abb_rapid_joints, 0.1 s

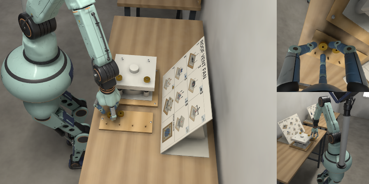R joints 56 28 120 11 30 -46, 219 -354 41, 0 0 -100, 94 -34 0, 38, tips 0 -27 147, 23 13 147, -24 14 147. Torso joints 290. Base. Camera 160 -1111 1071, 15 62 -77, 98 -22 1
MoveAbsJ [56.3,27.5,119.7,11.5,29.5,-46.4], vmax, fine, tool0;
g_MoveTo 38.1;
Set_thumb [0.0,-26.8,146.7];
Set_index [23.4,13.2,146.6];
Set_middle [-23.7,14.1,146.5];
Set_torso [290.2];
Set_base [0.0,0.0,0.0];

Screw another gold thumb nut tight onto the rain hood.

MoveAbsJ [56.0,29.4,119.5,11.5,28.1,-46.2], vmax, fine, tool0;
g_MoveTo 37.9;
Set_index [23.3,13.0,146.8];
Set_middle [-23.5,14.5,146.6];
Set_base [0.0,-0.1,0.0];
